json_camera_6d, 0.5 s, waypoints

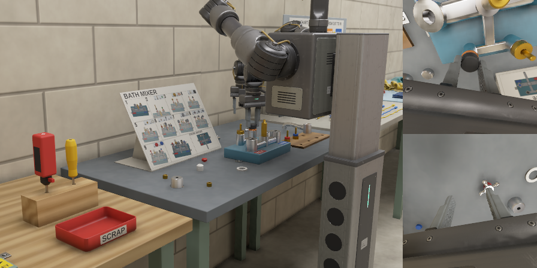R 194 -110 2220, 0 97 23, 100 3 -9, 56. L 209 -41 1883, 0 98 22, -89 9 -44, 30. Base. Camera 1304, 1 -98 -22
{"right": {"position": [0.194, -0.110, 2.220], "rotation": [0.098, -0.224, 0.970, 0.995, 0.025, -0.095], "gripper": 0.056}, "left": {"position": [0.209, -0.041, 1.883], "rotation": [0.448, 0.198, -0.872, -0.894, 0.094, -0.438], "gripper": 0.030}, "base": [0.000, 0.000, 0.000]}

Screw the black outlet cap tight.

{"right": {"position": [0.194, -0.110, 2.220], "rotation": [0.085, -0.220, 0.972, 0.996, 0.022, -0.082], "gripper": 0.056}, "left": {"position": [0.209, -0.041, 1.884], "rotation": [0.546, 0.186, -0.817, -0.838, 0.115, -0.534], "gripper": 0.041}, "base": [0.001, 0.000, 0.001]}
